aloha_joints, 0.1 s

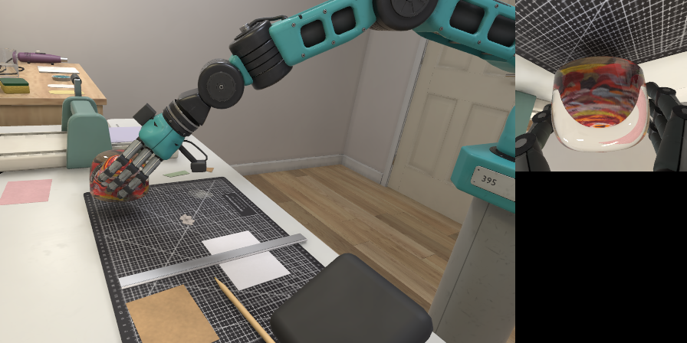R joints 23 73 56 0 8 -90, 753 -312 79, 63 -27 -73, 39 92 0, 87, tips 0 -52 122, 19 49 123, 0 50 124, -19 46 123. Camera 856 262 325, -51 -78 -37, -85 51 12
[0.401, 1.273, 0.970, 0.004, 0.143, -1.572, 0.82, 0.000, -0.052, 0.122, 0.019, 0.049, 0.123, 0.000, 0.050, 0.124, -0.019, 0.046, 0.123]

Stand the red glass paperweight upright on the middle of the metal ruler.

[0.364, 1.154, 1.242, 0.000, -0.011, -1.574, 0.69, 0.000, -0.014, 0.119, 0.019, 0.026, 0.123, 0.000, 0.031, 0.125, -0.019, 0.025, 0.123]
